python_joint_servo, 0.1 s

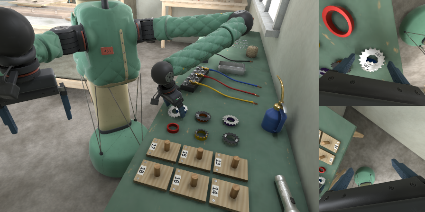R joints 91 52 -65 94 -88 116 -138, 800 -372 242, 0 0 -100, 0 -100 0, 110. L joints 105 33 -106 116 97 -98 -2, 649 105 27, -5 35 -94, -99 -14 0, 94. Torso joints 518. Camera 1276 -301 562, -73 38 -57, 46 89 1
right.servo_j([1.587, 0.901, -1.128, 1.633, -1.537, 2.019, -2.401])
right.gripper.move(0.110)
left.servo_j([1.837, 0.581, -1.857, 2.024, 1.696, -1.706, -0.034])
left.gripper.move(0.094)
torso.move(0.518)

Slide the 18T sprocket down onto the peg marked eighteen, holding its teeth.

left.servo_j([1.832, 0.584, -1.860, 2.025, 1.690, -1.702, -0.035])
